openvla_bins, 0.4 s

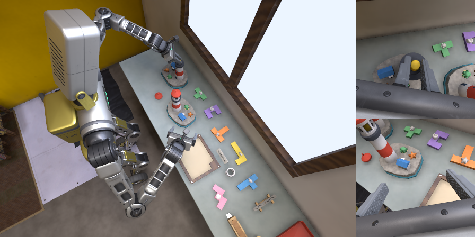R 31 71 1039, 23 -39 89, 95 29 -12, 110. L 7 -345 1196, 60 26 76, 10 92 -39, 19. Base. Camera 1175, 0 -38 -92

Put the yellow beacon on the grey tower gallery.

128 128 128 128 128 128 255 128 128 129 128 128 128 76 128 128 128
